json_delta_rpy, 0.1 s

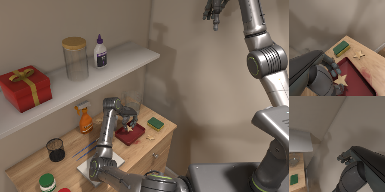R 710 -12 1571, 0 0 -100, 100 0 0, 114, tips 18 -13 147, 25 124 148, 5 125 149, -15 125 145, -33 123 122. L 716 323 919, -1 0 -100, -64 76 0, 28, tips 18 -33 147, 28 -78 149, 8 -80 148, -12 -52 67, -26 -49 61. Camera -246 383 1885, 79 -11 -60, -8 -99 8

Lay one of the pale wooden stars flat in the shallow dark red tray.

{"left": {"position": {"x": 1.9, "y": 0.4, "z": -0.2}, "grip": 0.11}}
